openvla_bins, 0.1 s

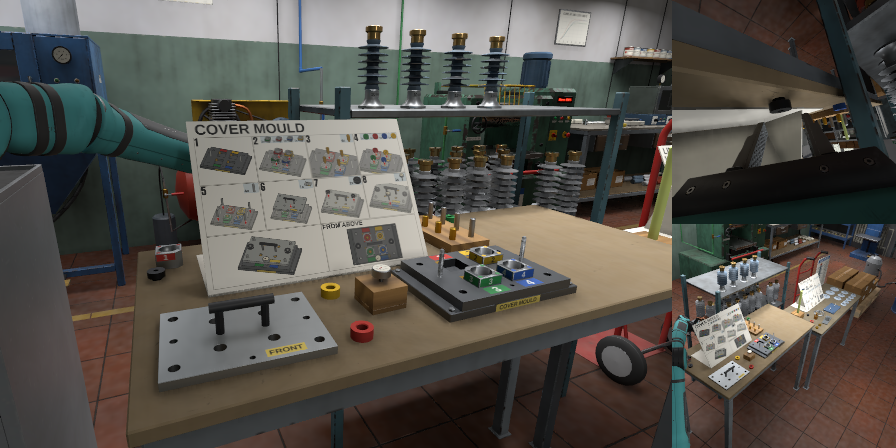R -87 -8 944, 80 59 -9, 31 -28 91, 49. Base. Camera 315, 1 -95 -30

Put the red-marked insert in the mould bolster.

128 131 129 128 128 128 113 128 128 128
